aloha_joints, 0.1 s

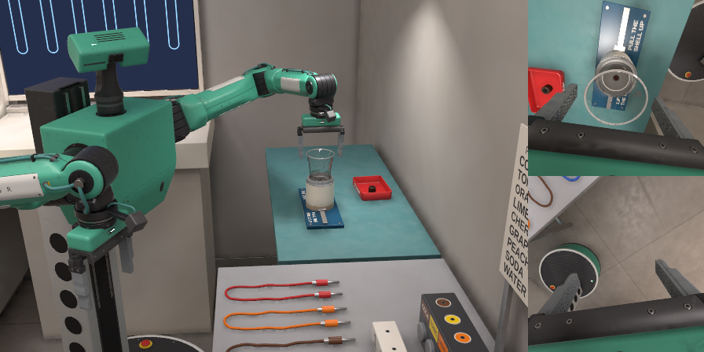R joints 12 109 2 106 112 -98 16, 424 -549 255, 0 0 -100, 0 -100 0, 110. L joints 110 66 -97 109 102 -98 -22, 525 369 187, 0 0 -100, -91 -42 0, 108. Torso joints 567. Base. Camera 1022 -1252 812, -36 85 -38, 92 38 -2
[1.928, 1.144, -1.693, 1.895, 1.776, -1.714, -0.385, 0.98, 0.204, 1.898, 0.030, 1.844, 1.949, -1.706, 0.272, 1.00, 0.567, 0.000, 0.000, 0.000]

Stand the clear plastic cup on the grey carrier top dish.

[1.967, 1.157, -1.660, 1.891, 1.810, -1.778, -0.391, 0.98, 0.207, 1.898, 0.028, 1.845, 1.949, -1.707, 0.273, 1.00, 0.567, 0.000, 0.000, 0.000]
